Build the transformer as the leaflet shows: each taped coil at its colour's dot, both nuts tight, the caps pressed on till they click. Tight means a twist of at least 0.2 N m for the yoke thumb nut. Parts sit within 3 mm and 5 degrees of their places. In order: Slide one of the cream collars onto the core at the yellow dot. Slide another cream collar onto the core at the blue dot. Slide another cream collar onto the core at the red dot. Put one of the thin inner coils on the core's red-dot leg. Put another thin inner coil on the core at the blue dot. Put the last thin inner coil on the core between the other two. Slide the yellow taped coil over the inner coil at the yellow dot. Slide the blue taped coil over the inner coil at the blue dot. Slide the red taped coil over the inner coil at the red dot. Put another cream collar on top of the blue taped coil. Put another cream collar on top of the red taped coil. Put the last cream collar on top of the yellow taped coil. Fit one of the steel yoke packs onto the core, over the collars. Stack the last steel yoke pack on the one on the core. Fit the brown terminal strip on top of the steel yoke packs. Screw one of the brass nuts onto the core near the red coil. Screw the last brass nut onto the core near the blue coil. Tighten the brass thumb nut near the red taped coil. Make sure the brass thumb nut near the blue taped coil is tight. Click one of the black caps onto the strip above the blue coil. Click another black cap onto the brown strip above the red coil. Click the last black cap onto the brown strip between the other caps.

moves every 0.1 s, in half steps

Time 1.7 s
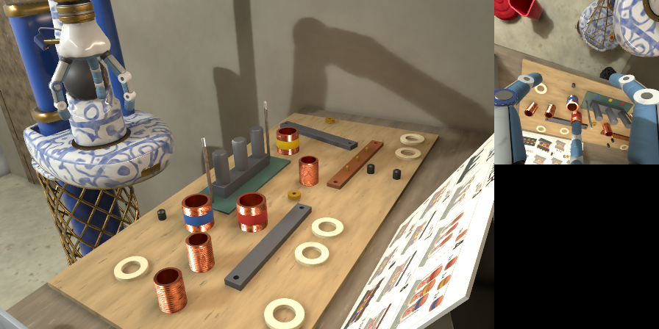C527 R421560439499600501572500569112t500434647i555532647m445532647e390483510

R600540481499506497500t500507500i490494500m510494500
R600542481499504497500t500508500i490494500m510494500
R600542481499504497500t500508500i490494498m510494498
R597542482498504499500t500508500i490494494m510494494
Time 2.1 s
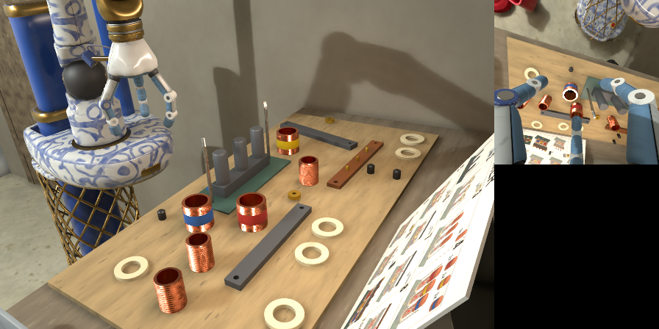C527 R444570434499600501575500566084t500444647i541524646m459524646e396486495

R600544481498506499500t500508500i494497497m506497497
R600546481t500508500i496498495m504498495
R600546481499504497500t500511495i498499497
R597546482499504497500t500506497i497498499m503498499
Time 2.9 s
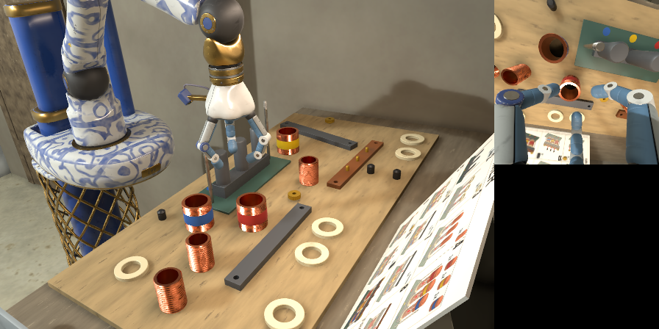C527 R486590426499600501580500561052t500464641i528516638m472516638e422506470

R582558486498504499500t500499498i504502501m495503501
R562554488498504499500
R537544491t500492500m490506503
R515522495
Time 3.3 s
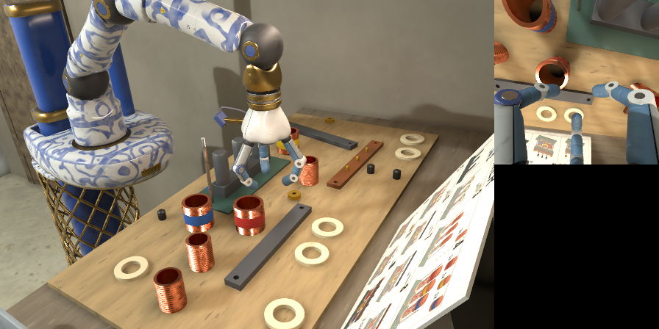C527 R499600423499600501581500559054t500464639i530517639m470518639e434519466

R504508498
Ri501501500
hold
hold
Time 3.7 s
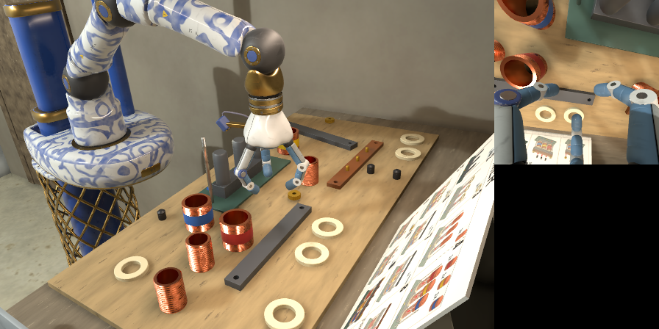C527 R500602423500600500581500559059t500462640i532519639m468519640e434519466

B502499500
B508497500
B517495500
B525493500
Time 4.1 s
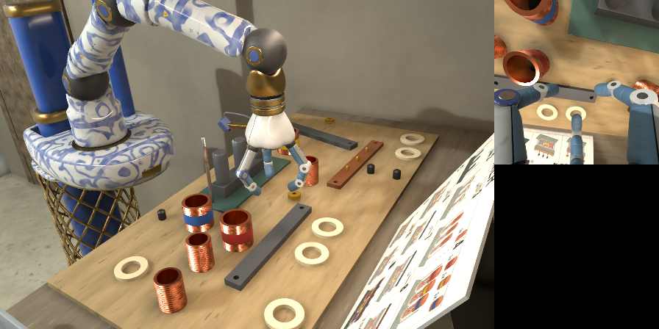C527 R501601420500600500581500559059t500462639i533519639m468519640e436519462

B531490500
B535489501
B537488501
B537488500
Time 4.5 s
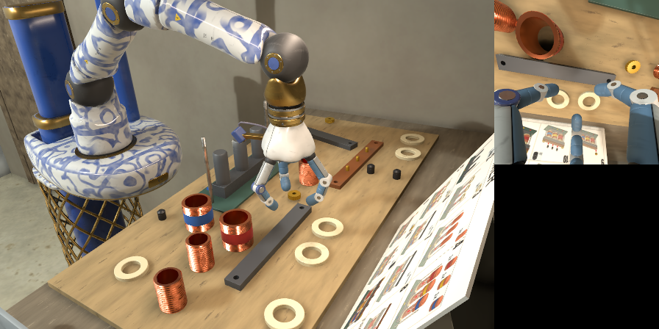C527 R509602407500600500581500559059t500462639i533519639m468519640e443519449

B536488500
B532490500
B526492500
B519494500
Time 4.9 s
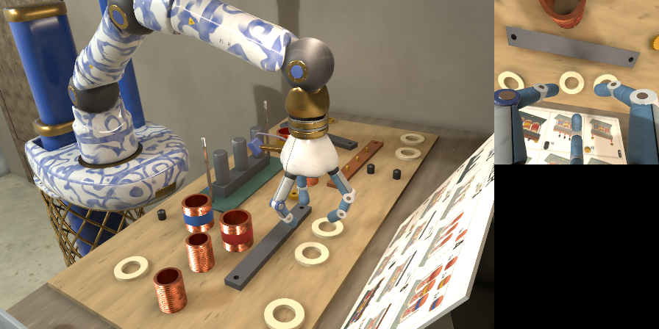C527 R515602394500600500581500559059t500462639i533519639m468519640e450519437

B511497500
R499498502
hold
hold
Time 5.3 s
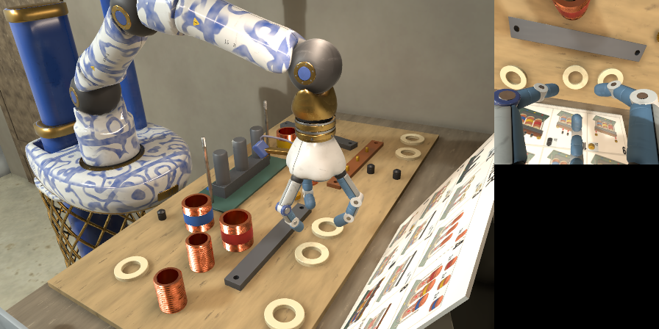C527 R517602392500600500581500559059t500462639i533519639m468519640e451519434

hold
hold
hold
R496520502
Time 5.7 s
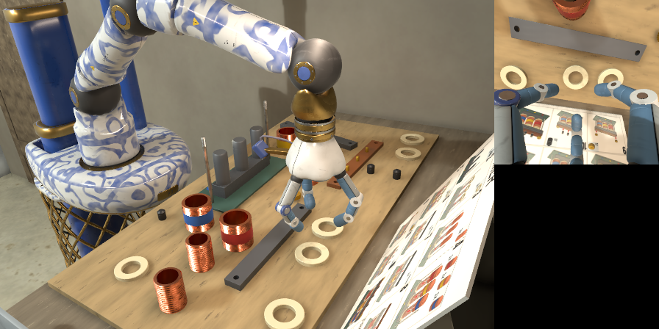C527 R517602392500600500581500559059t500462639i533519639m468519640e451519434

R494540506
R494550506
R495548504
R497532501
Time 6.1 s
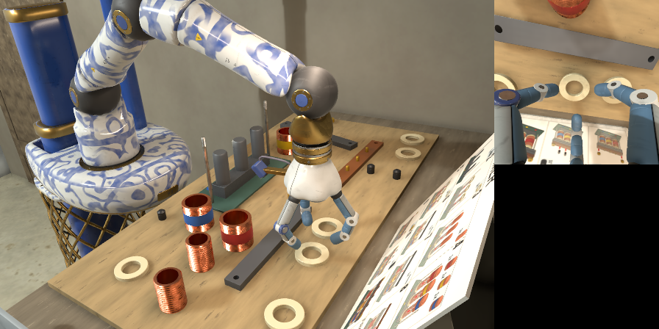C527 R515612393500600500581500559059t500462639i533519639m468519640e452521433

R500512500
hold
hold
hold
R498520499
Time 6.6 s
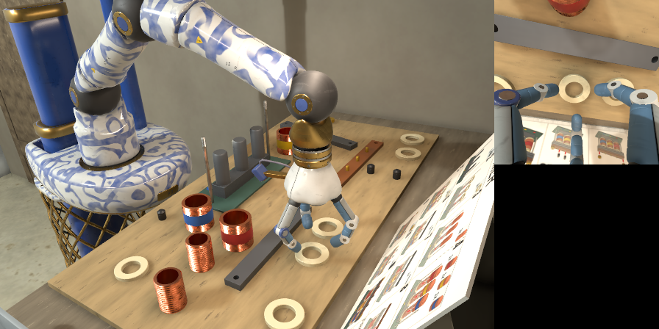C527 R516613393500600500581500559059t500462639i533519639m468519640e452521433

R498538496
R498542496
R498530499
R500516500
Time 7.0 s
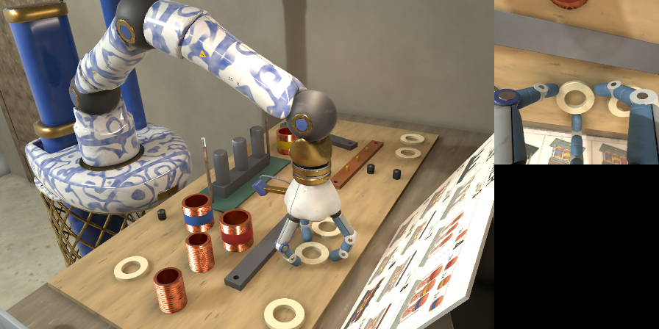C527 R515620392500600500581500559059t500462639i533519639m468519639e453524432

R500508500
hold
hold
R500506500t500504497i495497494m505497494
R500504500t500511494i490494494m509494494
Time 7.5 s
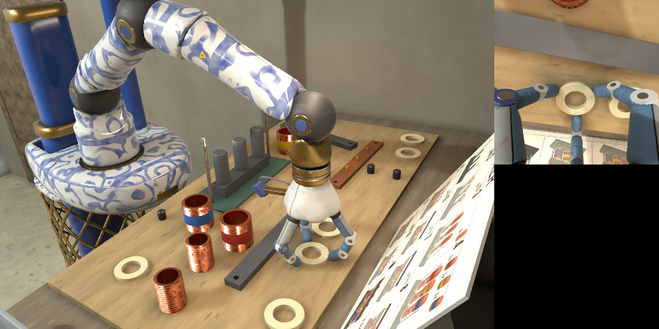C527 R515621392500600500581500559053t500464637i530517636m471517636e453524432

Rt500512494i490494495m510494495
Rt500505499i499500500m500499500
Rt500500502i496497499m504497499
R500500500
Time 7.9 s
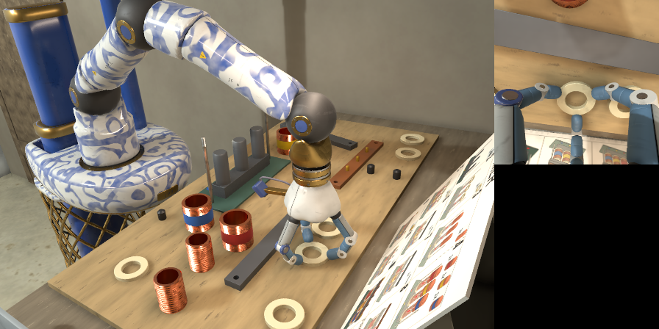C527 R515620392500600500581500559049t500466637i528517635m472516635e453525432

hold
R500500500t500502500i497498499m503498499
R498498499
R498494499t500504499i495497498m505498498
R500482500t500506496i493496495m507496495
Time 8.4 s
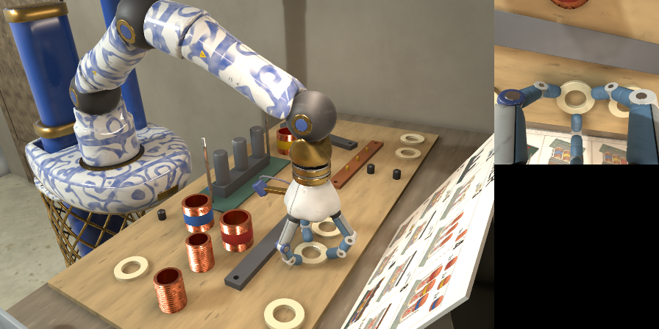C527 R515620392500600500581500559049t500466638i527516635m473516635e453524432

R499466502500502500500t500507496i492495495m508496495
R495444511500512500500i492495495m508496495
R489426524500522500500m509495495
R483424541500530500500t500508496i491494495m510495495
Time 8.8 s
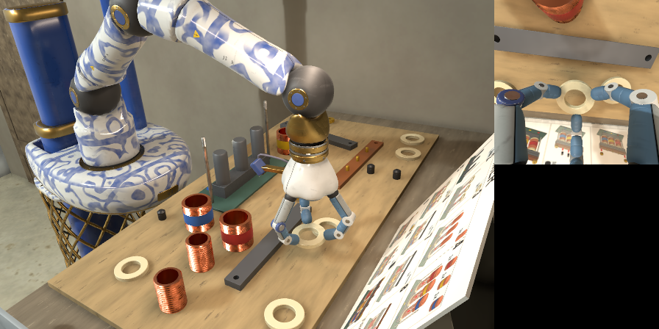C527 R514609395500600500585500552048t500466636i527516634m473515634e450518435

R477430554500536500500t500509496i490494495
R471440564500538500500t500510496i489494494m511494495
R468446572502538501500
R467452574502538501500
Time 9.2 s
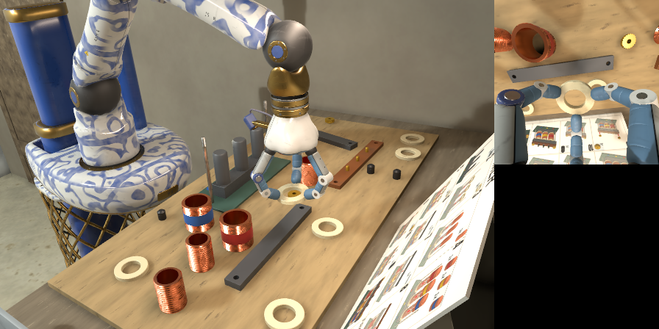C527 R508596408500600499596500527048t500466636i527516633m473515634e443504446

R467458577502538501500
R464464582502540501500
R463468583502540501500
R464474582502538501500
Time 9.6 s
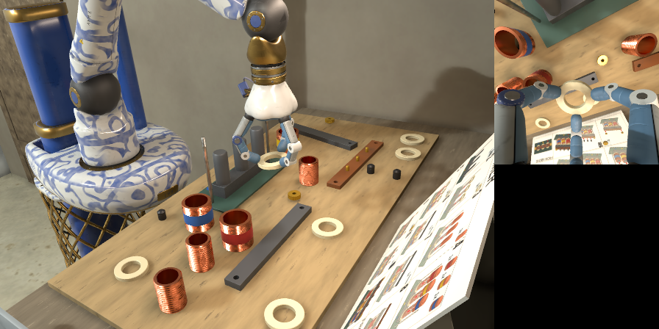C527 R501588425501600499600499498048t500466636i527516633m472515634e435493459

R463478583502538501500i490493495
R462482585502538501500
R463484588502538501500
R464490586502538501500
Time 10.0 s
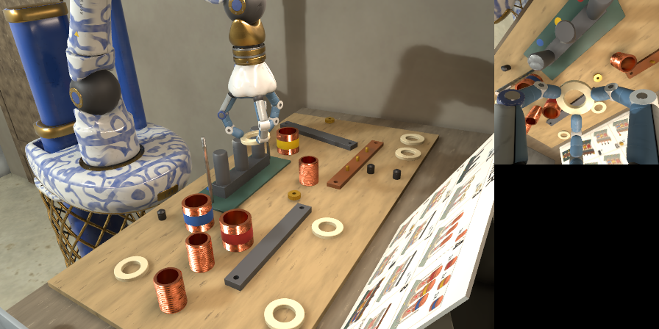C527 R493584442500600499596499471048t500466636i527516633m472515634e425487471

R464498586502538501500
R464508582502536501500
R468518568502532501500
R481532545502520501500
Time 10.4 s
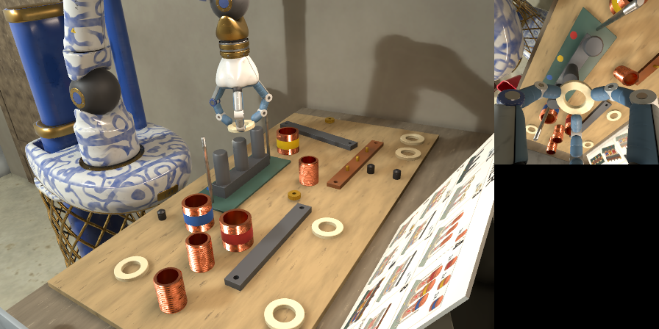C527 R486586459500600499584499446048t500466636i527516633m472515634e417485479

R491538521
R497528508t500510495i491492495m512495495
R499510502
hold
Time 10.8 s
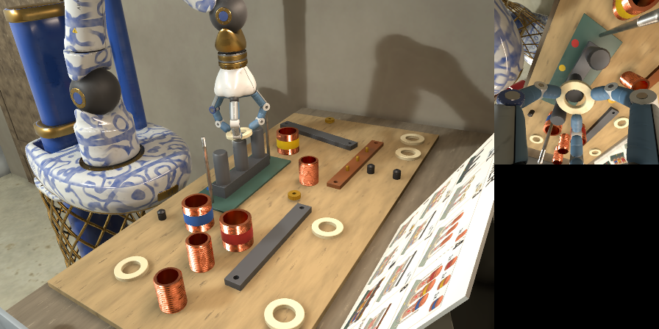C527 R485591462500600499583500444048t500466636i527516634m473516634e419485478

R501500498
hold
hold
hold
R498506496m510494495
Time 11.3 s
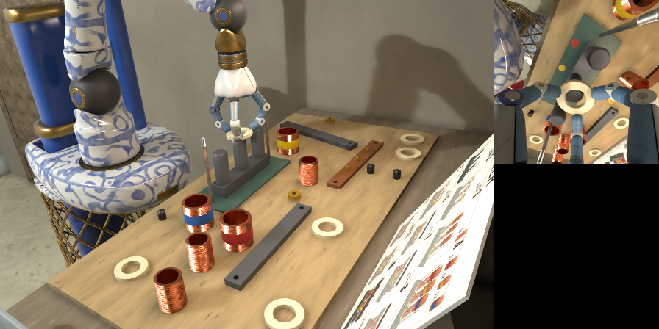C527 R485591462500600499583500444048t500466636i528515634m473516634e419485478

R495514492501502498500
R497518493
R498520499
R499530502
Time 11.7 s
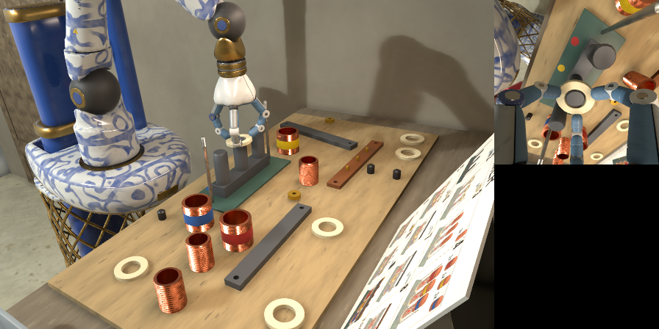C527 R485596461500600500582500443048t500466636i528515634m473516634e420485477

R500544500
R500556500
R500562500
R500552500500500500500
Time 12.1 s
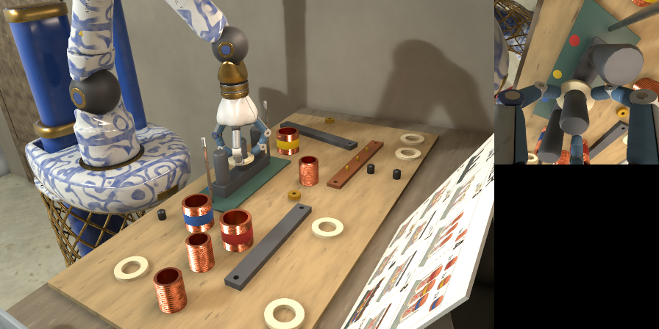C527 R485608461500600500582500443048t500466636i528515634m473516634e428488473

R497536501
R499518502
R500504500t500511495i490493495m509493495
hold
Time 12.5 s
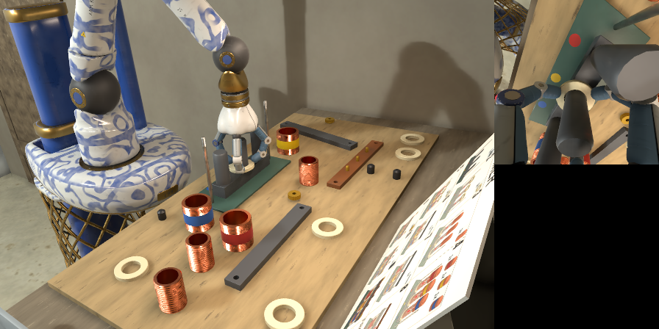C527 R484611461500600500582500443048t500466636i527516634m473516634e431489472

hold
Rt500505498i495496498m505496498
Rt500499500i500499500m501500500
Rt500499501i501500501m499501501
Rt500499502i502501503m498501503
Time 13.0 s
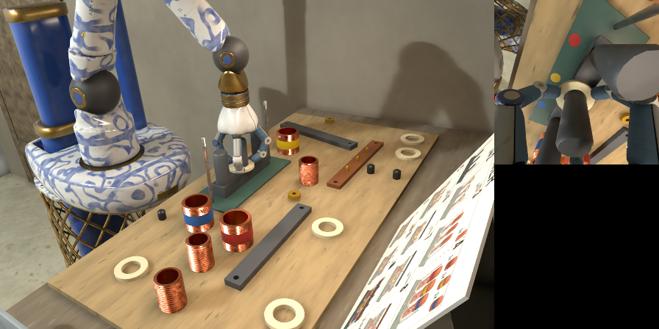C527 R485611461500600500582500443050t500465636i528516634m473516634e431489472

Rt500497504i503502504m497502504
Rt500496504i503502504m497502504
hold
Rt500499501
Rt500500499i501501501m499500501
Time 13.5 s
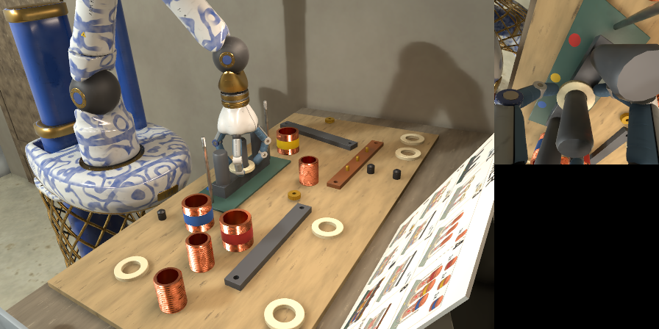C527 R485611461500600500582500443058t500462641i532518639m469519639e431489472

hold
Rt500500499m499500500
R500498500m499500500
R500486500
R500464500
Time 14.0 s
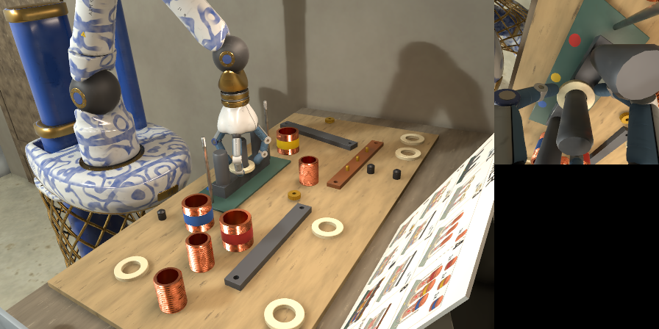C527 R484611461500600500582500443059t500462640i532518639m468519639e430488472

R500436500
R500410500
R494404494
R489410484
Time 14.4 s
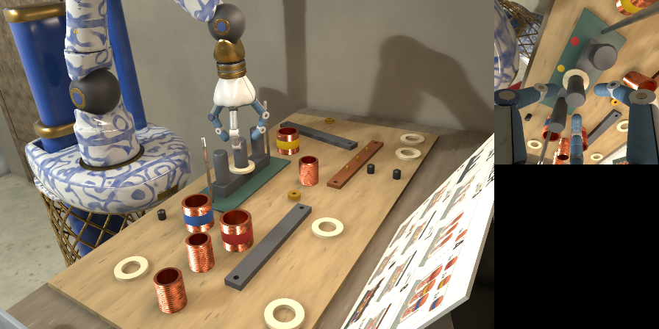C527 R484593461501600500582499443059t500462640i532519639m468519639e419485478

R478426464
R464440441
R450456423
R442472413
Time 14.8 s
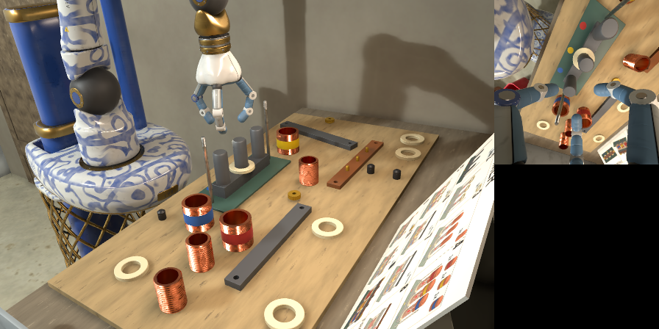C527 R477580449501600500582499443059t500462640i532519639m468519639e410483481

R440488409
R439498406
R439506406
R438514408
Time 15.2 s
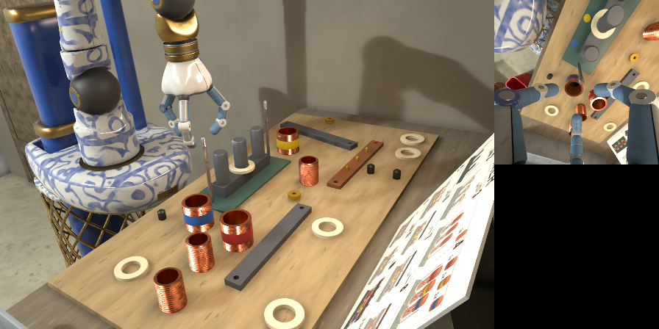C527 R466579433501600501582500443059t500462640i532519639m468519639e409483479

R438522408
R440528409
R440534409
R442540413
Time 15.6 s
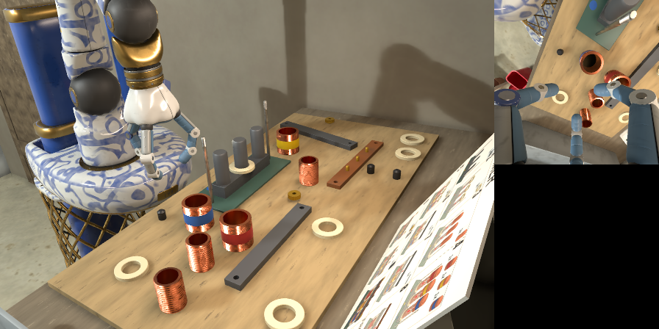C527 R451584411501600501582500443059t500462640i532519639m468519639e412485471

R444550417
R447560420
R453570429
R461580442
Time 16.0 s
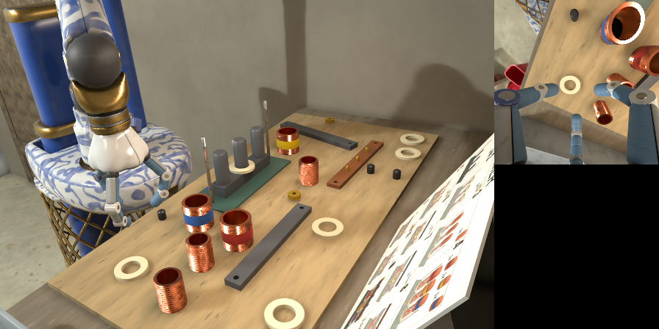C527 R440596395501600501582500443059t500462640i532519639m468519639e417489458

R472582458
R485572479
R494552494
R500526500
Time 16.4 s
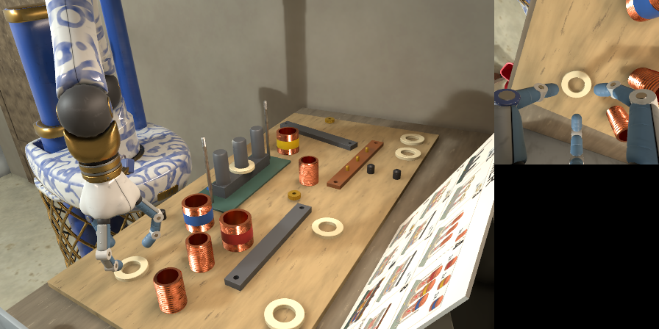C527 R436611389501600501582500443059t500462640i532519639m468519639e421494447

hold
R500502500499500502500
hold
hold
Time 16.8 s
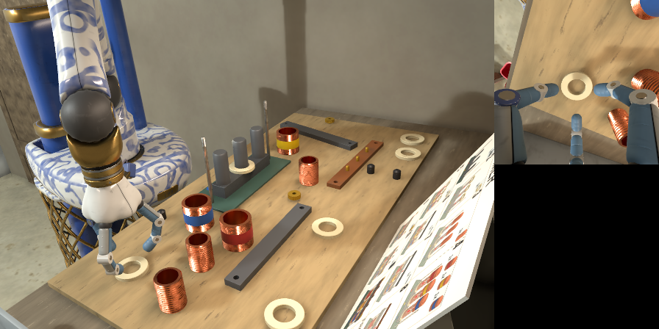C527 R436612389500600500582500443059t500462640i532519639m468519639e421494446

hold
R501520506
R502540508
R501542506
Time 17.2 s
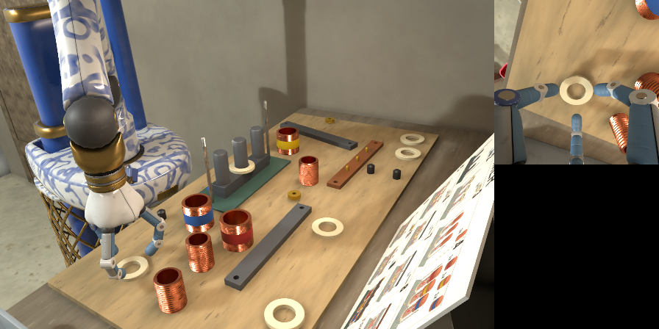C527 R436616390500600500582500443059t500462640i532519639m468519639e422496444

R501532503
R499518502
hold
hold
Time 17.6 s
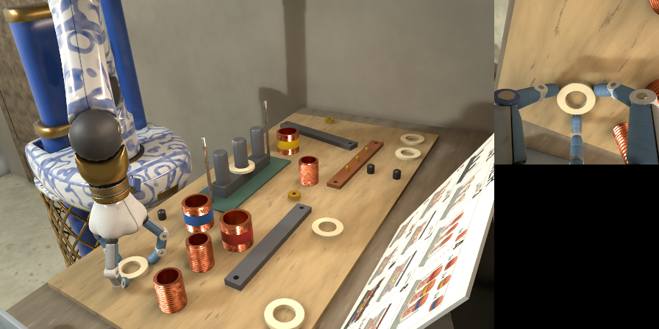C527 R436620390500600500582500443059t500462639i532519639m468519639e423497442

Rt500504496i496497493m504497493
Rt500511493i491495493m509495493
Rt500511494i490494495m510494495
Rt500505500i500500501m500500501
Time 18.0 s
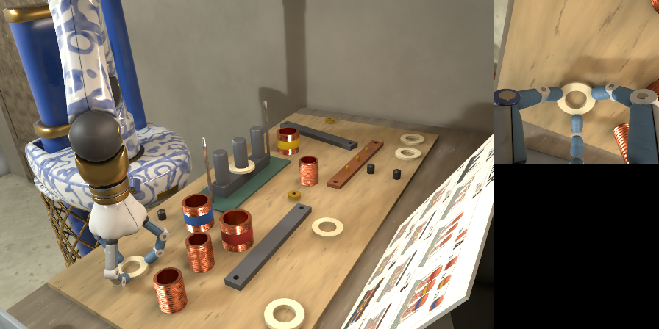C527 R436620390500600500582500443047t500469634i528516635m472516635e423497442

Rt500498504i496497499m504498499
Rm504497498
Ri495497498
Rt500500501i496498498m504498499
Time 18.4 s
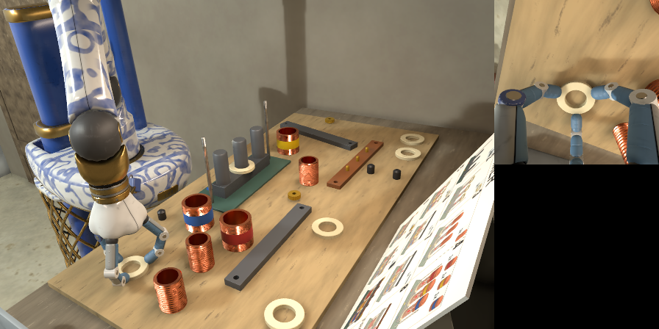C527 R436620390500600500582500443049t500467637i528516635m472516635e423497442

hold
hold
Rt500502500i495497498m505498498
R500500500
Rt500504499i493496497m506497497
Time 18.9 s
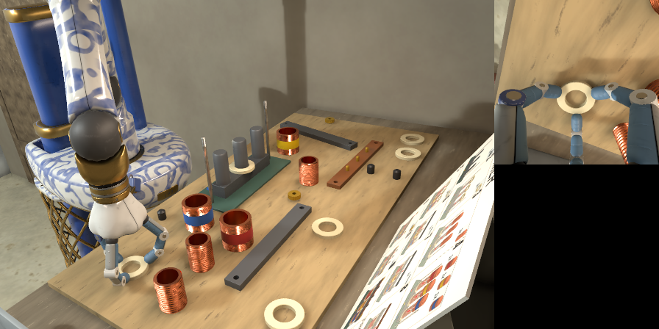C527 R436620390500600500582500443048t500467637i528516635m473516635e423497442

R500498500i492496497m507496497
R500488500t500505498i491495496m508496496
R500476500t500506498m509495496
R504454505i490495496
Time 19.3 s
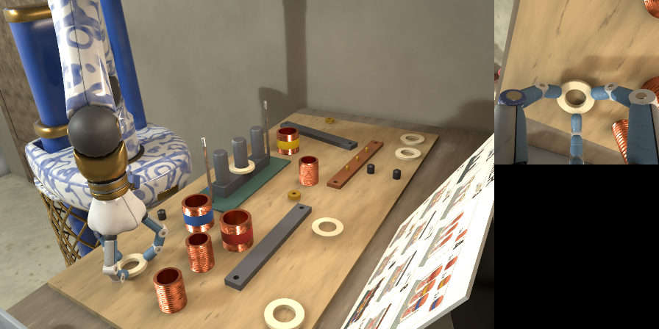C527 R436618390500600500582500443048t500467637i527516635m473515635e422496444

R510428514t500507497i490494495m510495495
R519412529t500508497
R527408543i490494495
R536410554
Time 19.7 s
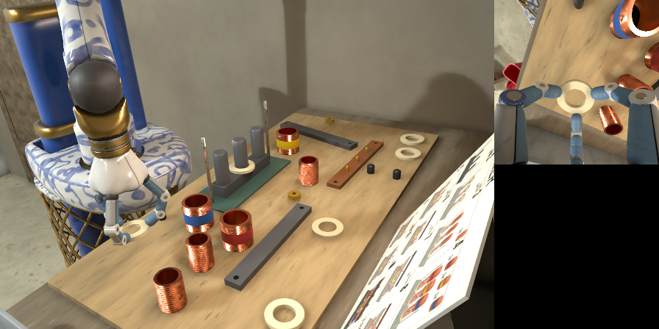C527 R440601396500600499582500443048t500467638i527516635m473515634e418489457

R543414563
R547422568
R549428572
R551434576
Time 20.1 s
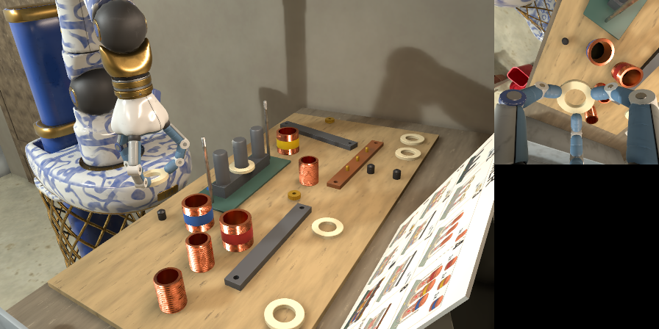C527 R449584410500600499582500443048t500467638i527516635m473515634e412484472

R553436580
R554440582
R556444583
R557452584
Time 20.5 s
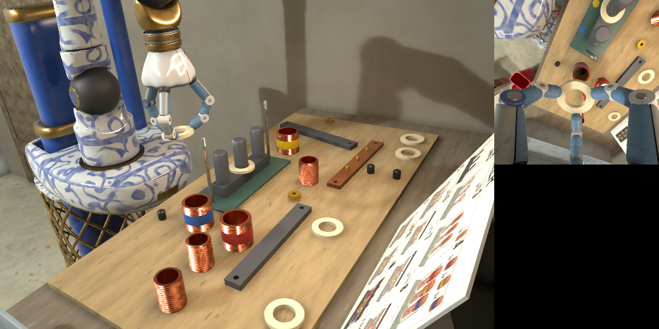C527 R459572425500600499582500443048t500467638i527516635m473515634e406483481

R560458588
R556472583
R547490571
R534516548
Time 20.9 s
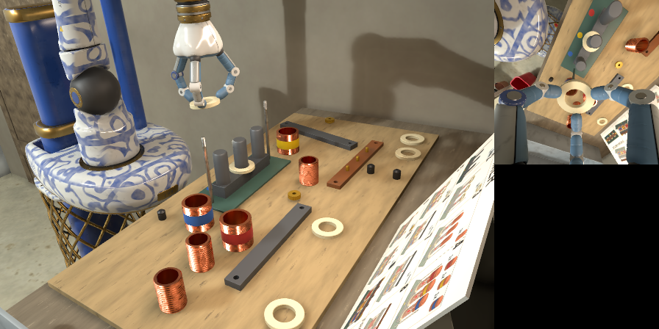C527 R472565444499600499582500443048t500467638i527516635m473515634e405483484

R518540524
R506568509
R502592501501500498500
R500596500t500509496i491493495m510495496
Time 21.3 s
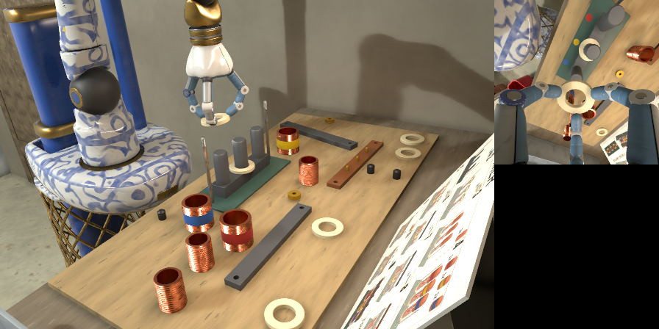C527 R475579447499600500582501443048t500467638i527516635m473515634e410483481

R500580500
R499554502
R497526501
hold
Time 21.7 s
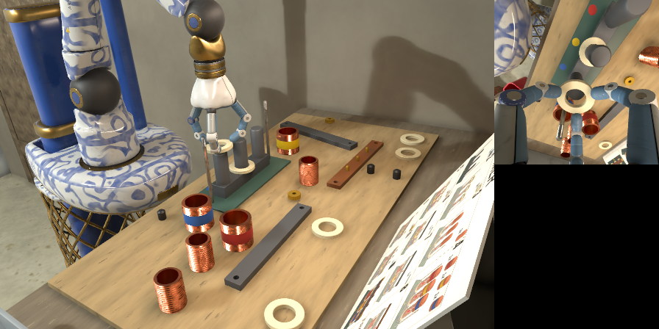C527 R474591447499600500582501443048t500467638i527516635m473515635e414484478

R500500500
hold
hold
hold
R500508500
